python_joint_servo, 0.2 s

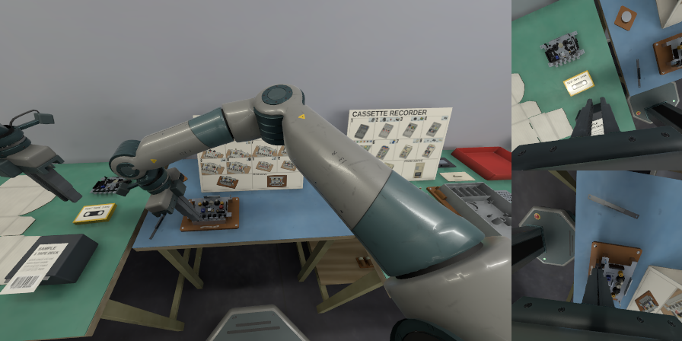R joints 98 -18 -104 84 -78 92 10, 444 175 59, -1 -29 -96, 100 -1 0, 1. L joints 113 80 -102 115 -82 98 22, 464 496 170, 0 0 -100, -22 -98 0, 18. Torso joints 629. Base. Camera 136 -2 558, 71 -5 -70, -7 -100 0
right.servo_j([1.707, -0.307, -1.809, 1.472, -1.355, 1.600, 0.175])
right.gripper.move(0.001)
left.servo_j([1.973, 1.398, -1.779, 2.005, -1.432, 1.713, 0.387])
left.gripper.move(0.018)
torso.move(0.629)
base.move(0.000, 0.000, 0.000)

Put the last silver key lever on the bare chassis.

right.servo_j([1.707, -0.308, -1.808, 1.470, -1.354, 1.601, 0.174])
right.gripper.move(0.016)
